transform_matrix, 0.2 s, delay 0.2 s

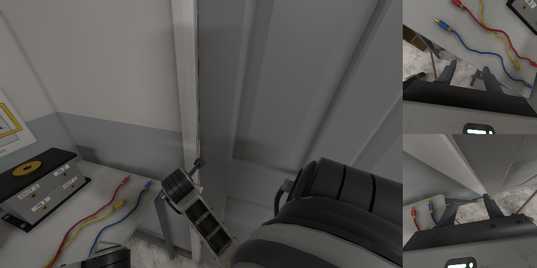R 373 -287 98, 37 -43 -82, -90 -39 -20, 60. L 355 30 98, 52 27 -81, 66 -72 19, 60. Base. Head -47 31. Camera 99 -66 548, 58 -63 -52, -74 -68 0
right matrix: 0.232 -0.898 0.374 0.373 -0.814 -0.390 -0.431 -0.287 0.533 -0.204 -0.821 0.098; gripper: 0.060
left matrix: 0.534 0.663 0.525 0.355 0.633 -0.725 0.272 0.030 0.560 0.187 -0.807 0.098; gripper: 0.060
base: 0.000 0.000 0.000
head: -0.826 0.550

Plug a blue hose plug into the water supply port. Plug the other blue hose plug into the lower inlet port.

right matrix: 0.233 -0.898 0.373 0.374 -0.813 -0.390 -0.432 -0.286 0.533 -0.203 -0.821 0.098
left matrix: 0.532 0.667 0.522 0.356 0.636 -0.722 0.274 0.032 0.559 0.186 -0.808 0.098
base: 0.011 0.001 0.191
